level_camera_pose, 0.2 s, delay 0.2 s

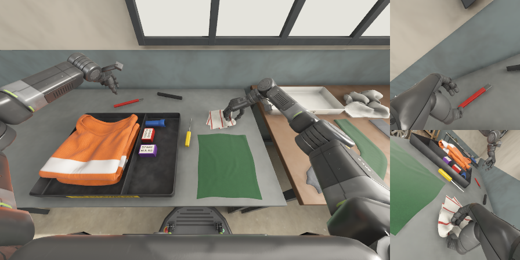R 205 539 487, -10 100 1, -100 -10 0, 37, tips 15 21 124, 24 73 126, 6 73 125, -10 41 65, -22 40 58. L -409 409 572, -4 99 14, 33 14 -93, 34, tips 15 -22 124, 24 -71 125, 6 -71 125, -10 -41 66, -22 -39 59. Base. Head 0 50. Camera 561, 0 80 60, 100 0 0
R551635372490600501400490500037t500500500i500500500m500500500r500500500l500500500 L398602393496599514533514407034t500500500i500500500m500500500r500500500l500500500 B500500500 E500500

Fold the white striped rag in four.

R552635372492600500400492500036i500501500r500499500l500499502 Lt500501500i500499500m500499500
